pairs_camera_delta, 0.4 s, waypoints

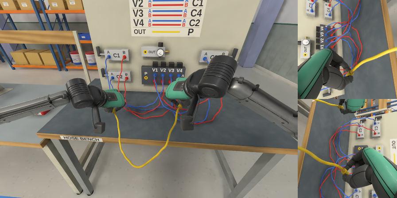R 114 21 451, 38 43 82, -78 -33 53, 0, tips 12 37 124, 16 59 125, 7 45 62, -10 43 56, -22 42 51. L -150 48 542, -32 41 86, -84 29 -45, 1, tips 13 -35 124, 16 -57 125, 6 -45 62, -10 -43 55, -22 -42 50. Base. Head 0 28. Camera 498, 0 -84 -54

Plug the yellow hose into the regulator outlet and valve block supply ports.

R: position x=-21 y=-69 z=-40 rotation rx=-0.9 ry=-13.7 rz=-8.0 grip=+1 thumb thumb_x=+10 thumb_y=+35 thumb_z=-18 index index_x=+7 index_y=-34 index_z=-19 middle middle_x=+0 middle_y=+0 middle_z=+0 ring ring_x=+0 ring_y=+0 ring_z=-1 little little_x=+1 little_y=-1 little_z=+0 | L: position x=+68 y=-14 z=-41 rotation rx=-1.1 ry=+14.3 rz=+8.4 grip=-1 thumb thumb_x=+7 thumb_y=-35 thumb_z=-18 index index_x=+7 index_y=+34 index_z=-20 middle middle_x=+0 middle_y=-1 middle_z=+0 ring ring_x=+0 ring_y=+0 ring_z=+0 little little_x=+1 little_y=+1 little_z=+1 | base forward=+0 left=+0 turn_left=+0.0
